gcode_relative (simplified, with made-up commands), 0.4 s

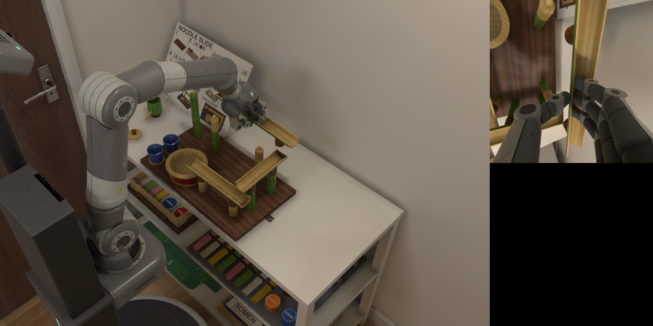R 630 51 262, 46 0 -89, 89 0 46, 0, tips 0 -13 175, 30 9 178, 0 8 178, -30 8 178. Base. Camera -287 -853 1371, 49 50 -71, 71 -70 0

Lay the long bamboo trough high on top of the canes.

G91 G1 X-31.3 Y48.1 Z-7.3 A-0.1 B-0.5 C0.0 S0.0
